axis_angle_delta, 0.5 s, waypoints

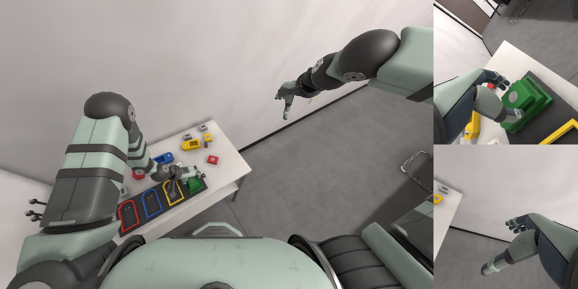R 511 -224 1215, 0 0 -100, 100 0 0, 81, tips 13 -10 103, 18 89 104, 3 90 105, -11 90 102. L 377 122 872, 0 0 -100, -50 87 0, 52, tips 12 -7 104, 20 -71 105, 5 -71 105, -8 -34 55. Base. Head 0 56. Camera 126 0 1555, 56 0 -83, 0 -100 0

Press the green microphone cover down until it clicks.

right position: 0.0 0.0 0.0; rotation: 0.29 0.93 0.23 0.1
left position: -1.6 2.7 0.5; rotation: -0.67 -0.74 -0.07 1.2; gripper: 5.1; thumb: 0.0 0.0 0.0; index: 0.0 0.0 0.0; middle: 0.0 0.0 0.0; ring: 0.0 0.0 0.0
base: 0.0 0.0 0.0
